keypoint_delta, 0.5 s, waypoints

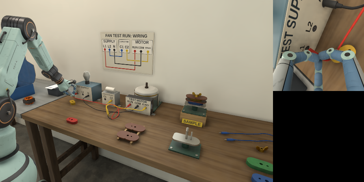R -473 435 1120, 33 82 46, -46 57 -68, 1, tips 0 -6 130, 10 3 133, -8 4 133. Base. Camera 489, 0 34 94, 100 -1 0

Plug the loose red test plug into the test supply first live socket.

R500506499504488513510485521t500506496i483493487m515491487 B500500500
